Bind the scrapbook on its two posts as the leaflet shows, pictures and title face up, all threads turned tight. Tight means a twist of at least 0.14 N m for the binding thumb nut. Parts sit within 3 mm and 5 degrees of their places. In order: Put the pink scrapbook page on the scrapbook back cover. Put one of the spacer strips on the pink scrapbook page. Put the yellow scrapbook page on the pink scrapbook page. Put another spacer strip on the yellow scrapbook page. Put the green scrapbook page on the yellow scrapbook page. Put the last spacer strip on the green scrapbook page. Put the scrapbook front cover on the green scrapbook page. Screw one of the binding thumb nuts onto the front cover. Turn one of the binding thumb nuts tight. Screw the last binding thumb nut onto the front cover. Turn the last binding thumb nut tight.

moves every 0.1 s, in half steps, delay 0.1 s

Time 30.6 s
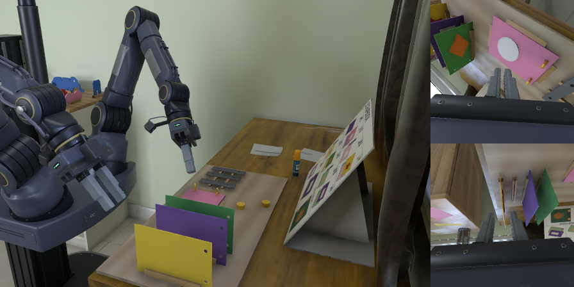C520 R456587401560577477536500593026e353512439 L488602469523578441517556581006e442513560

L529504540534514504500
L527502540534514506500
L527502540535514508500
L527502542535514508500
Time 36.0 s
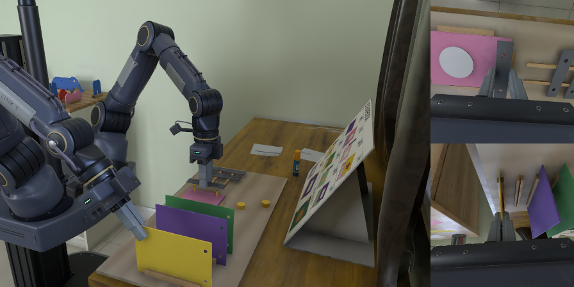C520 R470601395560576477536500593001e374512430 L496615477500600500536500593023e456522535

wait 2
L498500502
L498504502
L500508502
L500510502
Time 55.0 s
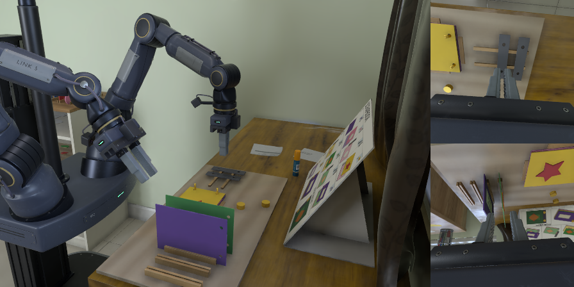C520 R467587430560577477536500593026e360512435 L509603504500600500536500593006e452517550

hold
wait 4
R504504498 L498504500500500500528
R510508495 L498512500
R517516491 L498522500
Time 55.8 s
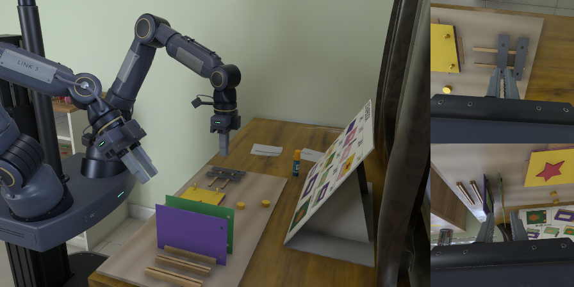C520 R468588429560576477536500593026e360512435 L509604504500600500536500593007e452517550

R525522486 L498530500
R531530484 L498538500
R533534486500502500500 L498544500
R531534488 L498544500
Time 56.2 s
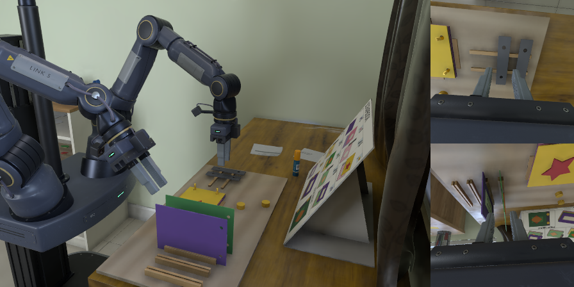C520 R474593426560577477536500593026e368512433 L509611504500600500536500593034e454519548

R527532488 L498540500500500498500
R519526491 L498534502
R514520495 L498526502
R510512497 L498518502
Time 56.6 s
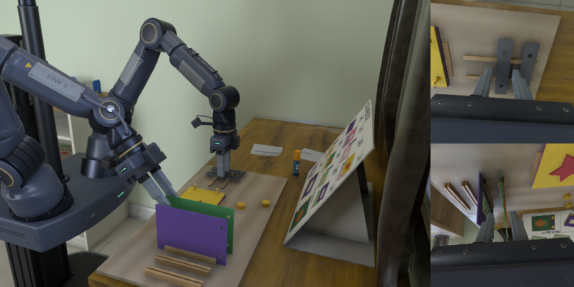C520 R479600424560577477537500593026e378512431 L509620504500600500536500593034e456520546

R506506500 L498510500
R502502500 L498504500
hold
hold
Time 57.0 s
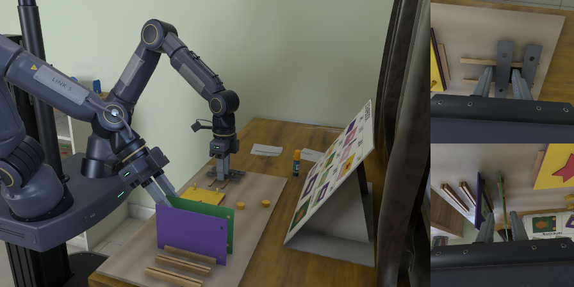C520 R481602423560577477537500593026e381512430 L509622504500600500536500593034e457521546

hold
hold
R498498502500500500474 L500498500500500500466
hold
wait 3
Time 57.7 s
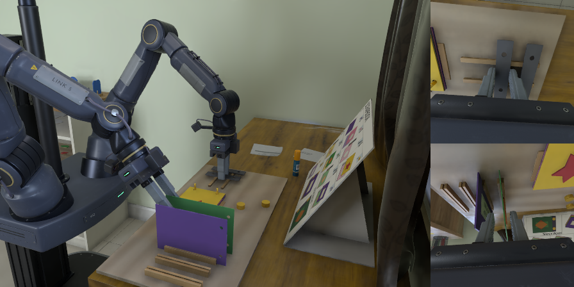C520 R481602423560577477537500593026e381512430 L509622503500600500536500593023e458521545

hold
hold
hold
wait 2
L498492502
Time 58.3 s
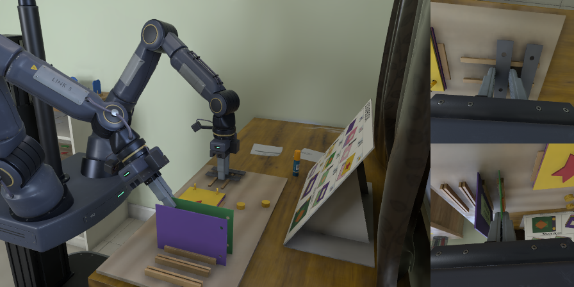C520 R481602423560577477536500593001e381512430 L509622503500600500536500593023e458521545

L498482500
L494468492
L489460481
L479464461
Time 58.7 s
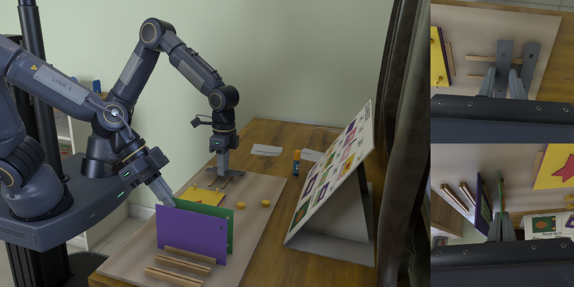C520 R481602423560577477536500593001e381512430 L508617502500600500536500593023e456520546

L470472440
L463486422
L458498414
L463506422
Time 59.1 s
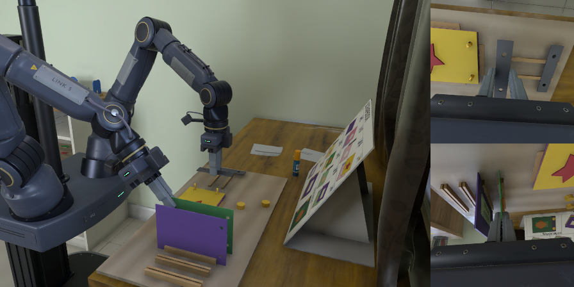C520 R481602423560577477536500593001e381512430 L502613488500600500536499593023e454519541

L470508440
L482508463498498500500
L491508483
L496504494
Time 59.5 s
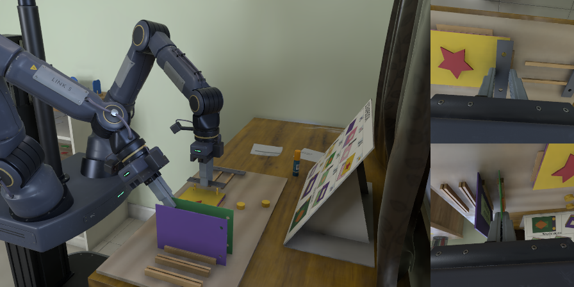C520 R481602423560577477536500593001e381512430 L497615477500600500536500593023e453521533

hold
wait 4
L500500502
L500502502
L502506502
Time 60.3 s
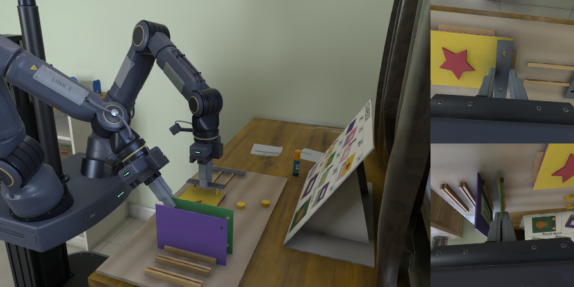C520 R481602423560577477536500593001e381512430 L496615477500600500536500593023e453521532

L500508502500502502500
L500510502
L498510502500500500500
L498510502
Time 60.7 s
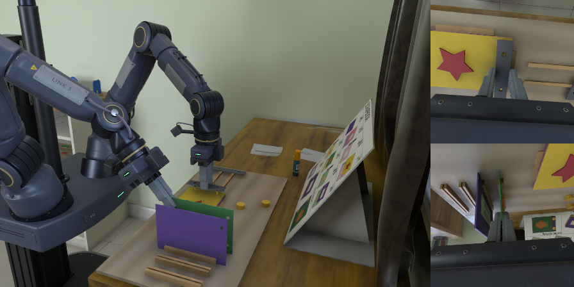C520 R481602423560577477536500593001e381512430 L497617477499600500536500593023e454522532

L498510500
L500512500
L500510502
L500512502
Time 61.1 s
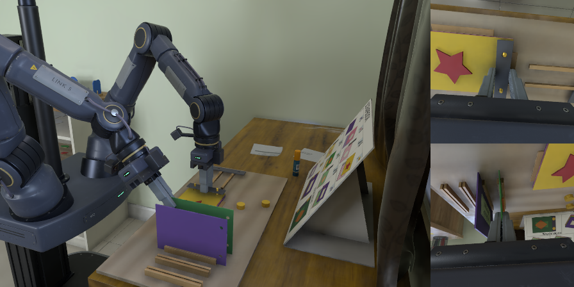C520 R481601423560577477536500593001e381512430 L497619477499600500536500593023e455523531

hold
L500506500500500498500
L498502500
hold
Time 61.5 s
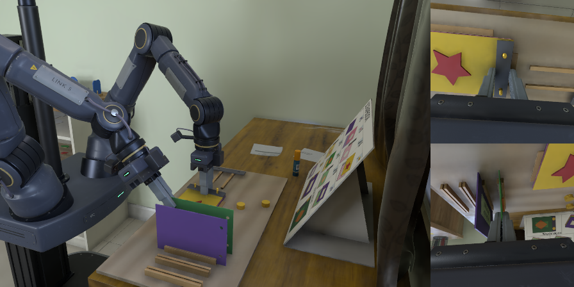C520 R481602423560577477536500593001e381512430 L497620477500600500536500593023e455523531

L498498500500500500500
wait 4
L500498502500500500510
L500498502500500500509
hold
L498500500
hold
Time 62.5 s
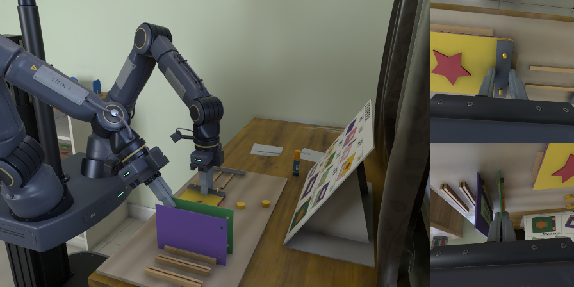C520 R481602423560577477536500593001e381512430 L497620477500600500536500593028e455523531

hold
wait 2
R500492500 L498492502
R500484500 L500484502498500500500
R498468500 L500474500494498496500
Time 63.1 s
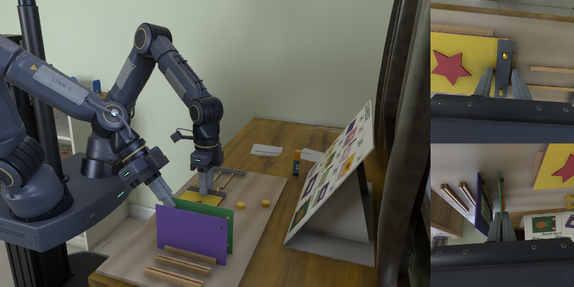C520 R481601423560577477536500593001e381512430 L497620477500600500536499593032e455523531

R498450500 L500466500489496491500
R498430500 L502462498483492485500
R500412502 L504462496477490481500
R498400502 L506464494475488480500
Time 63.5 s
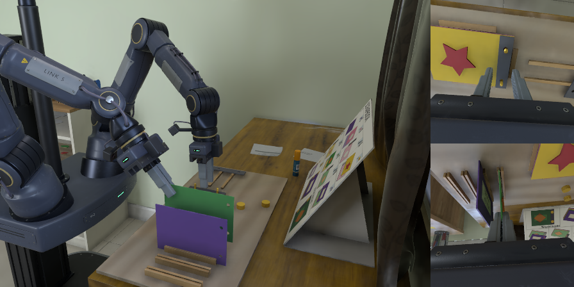C520 R481591423560577477537500593001e375512431 L497614476506600493533505594032e451519536

R498400504 L504464494473488480500
R500412504506496500500 L504460494469486480500
R500434506512494499500 L504458496469486480500
R501460508520492501500 L504458496467488482500
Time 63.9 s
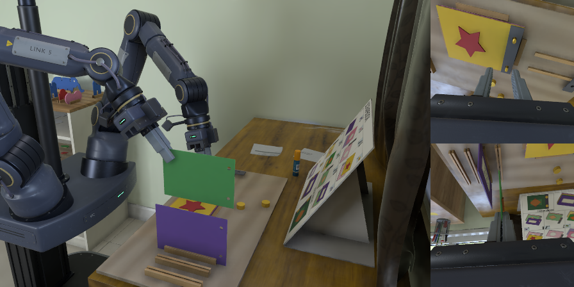C520 R481572424560577479536498593001e369512433 L498606475522594474526520594032e444514545

R501484512526490502500 L502458494467490484500
R503498514530488502500 L500460494467490486500
R501504514534486500500 L494460492465490488500
R501504516536486500500 L486462493463492490500
